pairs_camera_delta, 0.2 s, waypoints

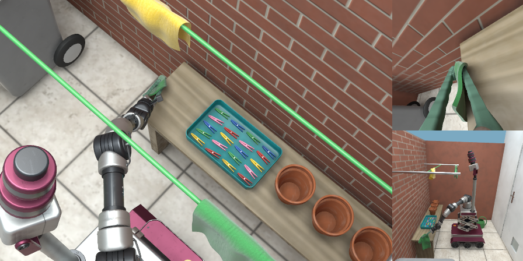R -156 -196 2326, 28 -58 77, 71 66 23, 2. Camera 2602, 2 -36 -93

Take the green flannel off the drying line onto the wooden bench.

position x=+70 y=+38 z=-13 rotation rx=+21.1 ry=-2.0 rz=+13.6 grip=-2
